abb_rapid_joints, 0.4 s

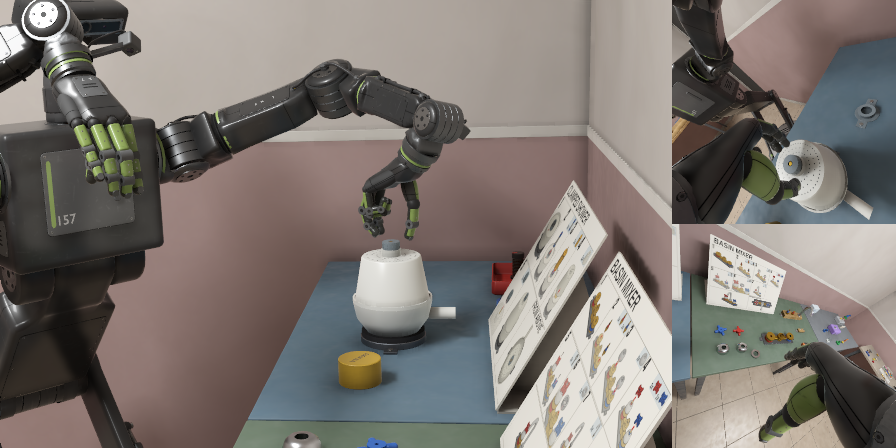R joints 112 37 -74 93 -101 98 -127, 520 -158 375, 0 0 -100, 100 0 0, 96, tips 15 -12 123, 21 106 124, 4 106 125, -13 107 122, -28 104 102. L joints 122 44 -137 64 134 -115 -157, 437 401 200, 0 0 -100, 97 23 0, 49, tips 15 -15 124, 24 -79 126, 6 -79 125, -10 -40 64, -21 -39 59. Torso joints 366. Base. Camera 1690 -722 586, -76 61 -22, 63 78 -4
T_ROB_R: MoveAbsJ [112.5,37.2,-74.0,92.8,-101.2,97.5,-126.7], vmax, fine, tool0;
T_ROB_R: g_MoveTo 96.0;
T_ROB_R: Set_thumb [15.0,-12.0,123.1];
T_ROB_R: Set_index [21.1,105.6,124.2];
T_ROB_R: Set_middle [4.0,106.3,125.3];
T_ROB_R: Set_ring [-12.5,106.7,121.6];
T_ROB_R: Set_little [-28.1,104.4,102.2];
T_ROB_L: MoveAbsJ [121.6,44.2,-136.9,63.6,134.3,-114.9,-157.1], vmax, fine, tool0;
T_ROB_L: g_MoveTo 48.6;
T_ROB_L: Set_thumb [15.4,-15.1,124.2];
T_ROB_L: Set_index [23.9,-78.8,125.5];
T_ROB_L: Set_middle [6.2,-78.7,125.2];
T_ROB_L: Set_ring [-9.9,-40.4,64.2];
T_ROB_L: Set_little [-21.3,-38.9,58.8];
Set_torso [365.7];
Set_base [0.0,0.0,0.0];

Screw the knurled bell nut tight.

T_ROB_R: MoveAbsJ [112.6,37.1,-74.0,92.7,-101.2,97.6,-126.8], vmax, fine, tool0;
T_ROB_L: MoveAbsJ [133.3,54.5,-132.8,68.6,146.6,-112.9,-115.8], vmax, fine, tool0;
T_ROB_L: g_MoveTo 69.2;
T_ROB_L: Set_thumb [15.5,-4.6,124.2];
T_ROB_L: Set_index [23.9,-89.0,125.5];
T_ROB_L: Set_middle [6.2,-89.0,125.1];
T_ROB_L: Set_ring [-9.9,-40.5,65.2];
T_ROB_L: Set_little [-20.7,-38.9,58.7];
Set_torso [364.8];
Set_base [0.0,-0.1,0.0];
